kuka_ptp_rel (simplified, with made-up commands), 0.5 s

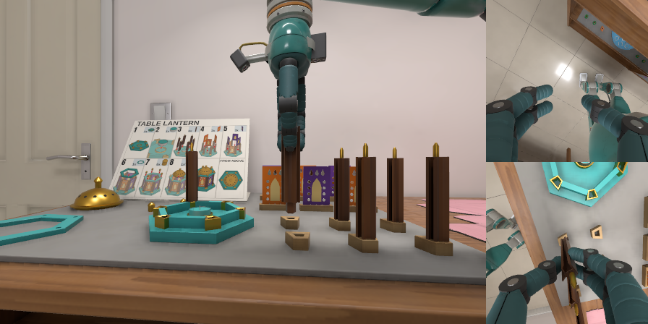R joints 126 82 -75 119 -67 97 -74, 419 -218 154, 3 -4 -100, 77 -64 5, 2, tips 0 -10 145, 12 9 146, -12 9 146. L joints 155 106 -91 122 -54 110 -37, 327 324 235, 0 0 -100, 0 -100 0, 35, tips 0 27 145, 12 -25 146, -12 -25 146. Torso joints 402. Base. Head -25 0. Camera 180 -38 122, 91 -42 0, -42 -91 0

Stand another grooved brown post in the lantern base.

R: PTP_REL {A1 2.48, A2 -6.96, A3 -4.55, A4 -12.18, A5 -0.58, A6 0.58, A7 29.21}
R: GRIP(0.0)
L: PTP_REL {A1 -0.14, A2 0.01, A3 -0.10, A4 0.12, A5 -0.07, A6 -0.16, A7 -0.01}
L: GRIP(35.7)
SET_torso({t1 0.8})
